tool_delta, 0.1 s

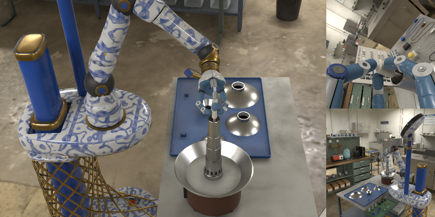R 101 930 1090, 0 21 -98, -5 98 21, 16, tips 0 -15 146, 15 5 145, -15 4 144. Base. Camera 2123, -4 64 77, 100 6 0

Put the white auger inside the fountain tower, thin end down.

R500500500500500500524t500488501i510509501m491509502 B500500500
